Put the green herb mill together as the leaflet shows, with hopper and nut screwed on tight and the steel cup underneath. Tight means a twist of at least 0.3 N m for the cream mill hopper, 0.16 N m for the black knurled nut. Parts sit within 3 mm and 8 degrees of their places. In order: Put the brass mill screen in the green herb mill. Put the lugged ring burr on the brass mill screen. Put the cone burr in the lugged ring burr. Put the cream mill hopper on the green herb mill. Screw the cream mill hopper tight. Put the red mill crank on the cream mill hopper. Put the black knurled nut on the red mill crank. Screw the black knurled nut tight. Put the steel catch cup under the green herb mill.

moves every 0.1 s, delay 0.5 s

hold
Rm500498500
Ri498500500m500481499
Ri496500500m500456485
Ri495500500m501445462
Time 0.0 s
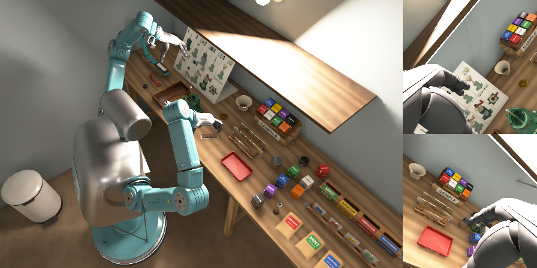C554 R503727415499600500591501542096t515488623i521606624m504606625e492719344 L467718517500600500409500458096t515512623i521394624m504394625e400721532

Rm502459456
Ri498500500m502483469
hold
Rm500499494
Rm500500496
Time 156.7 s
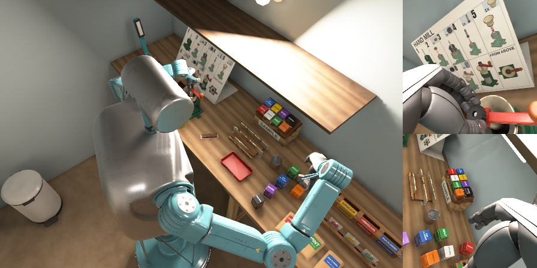C554 R598735375500600500518500598096t515489623i524604625m506605626e554720303 L485769523500600500471500404020t516472624i524437626m506437625e407735486

L499500500500524500500t501477493i497513496m499510496
L500500500500524500500t502476492i497514495
L500500500500524500500t502473490i497516494m500512495
L500500500500525500500t502475491m500511496
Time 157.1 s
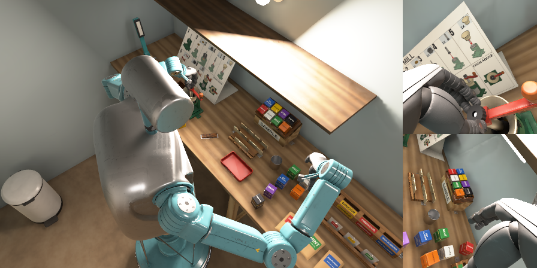C554 R598735375500600500518500598096t515489623i524604625m506605626e554720303 L485769523500600500439500421020t516472624i525438626m506437625e401732484

L500500500500525500500t501478492i498514495m500509496
L500500500500524500500
L500499500500524500500
L500499500500524500500t499475491i497515495m501510496e505490510
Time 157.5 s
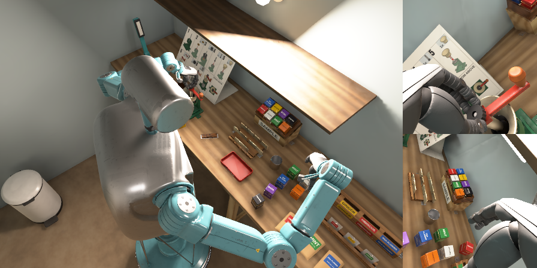C554 R598735374500600500518500598096t515489623i524604625m506605626e554720303 L485769522500600500415500447020t516472624i524437626m505437625e397728484

L500499499500519500500t499472490i496517494m500511495
L500499499500512500500t498469488i496519493m500513494
L500499499500509500500
L500499499500509500500
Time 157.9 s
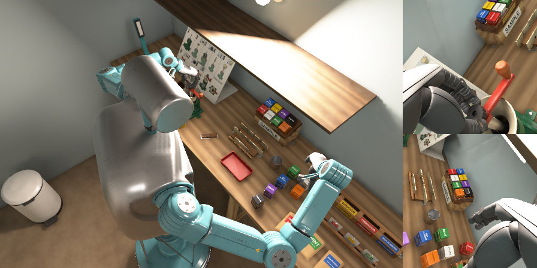C554 R598735375500600500518500598096t515489623i524604625m506605626e554720303 L485769523500600500402500480019t518472624i525437626m505438624e398724487

L500500500500498500500t496470488
hold
hold
hold
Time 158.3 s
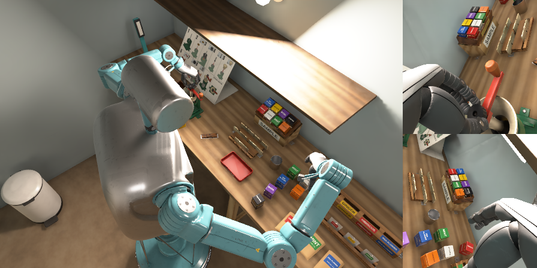C554 R598735375500600500518500598096t515489623i524604625m506605626e554720303 L485769523500600500400500500019t519471624i524437626m505438624e400722489

hold
L500500500500502500500t497479493i498512496m500508497
L500500500500503500500t499495499i499503499m500502499
Lt500501500i500499500m500499500
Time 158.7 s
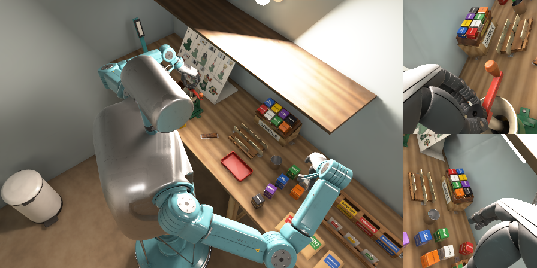C554 R598735375500600500518500598096t515489623i524604625m506605626e554719303 L485769523500600500400500498019t519472624i524437626m505438624e400722489

L500499499t500501500i500499500m500499500
L500498499500499500500t499502500i500499500m500498500
L500494499500498500500t499502500i500498500m500498500
L501485499499498500500t498506500i500492500m500493500
L504476496498497499500t497510500i500488499m501486500
L512475488494494498500t497514500i499485499m501483500
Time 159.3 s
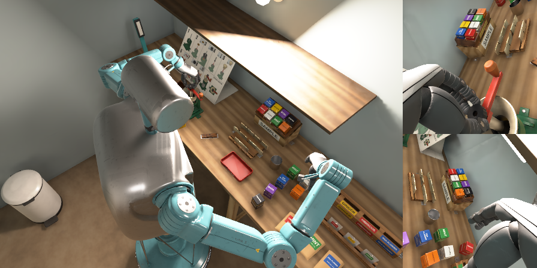C554 R598735375500600500518500598096t515489623i524604625m506605626e554720303 L485769523500600500400500500022t520473625i524435626m505437625e400722489

L522479479489489496500t498516499i499484499m501483500
L533488469483483493500t499512500i500488500m501488500e506499505
L540497461479479492500t499507500i500493500e507501505
L543503457477478491500e509505504
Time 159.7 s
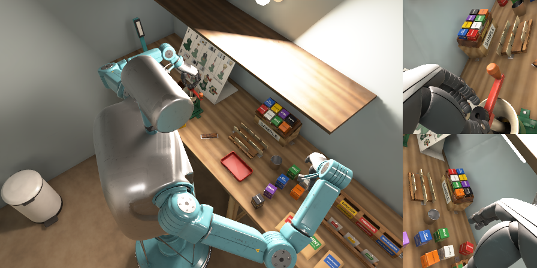C554 R598735374500600500518500598096t515489623i524604625m506605626e554720303 L486764522500600499400500498032t518478625i524430626m505432625e400721490

L544504456477477491500e511508504
L544505455477478491500e515510505
L544507455478479491500e520519503
L545510457482482492500e528533498
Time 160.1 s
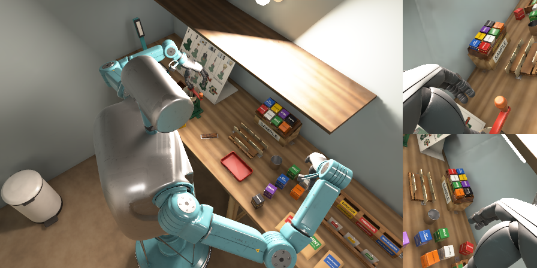C554 R598735374500600500518500598096t515489623i524604625m506605626e554720303 L497757511509598481403505478067t516494624i524412625m506412625e402720492

L547513459487486493500e537548488
L550516461492490494500
L551518461495493494500
L551520462496494495500
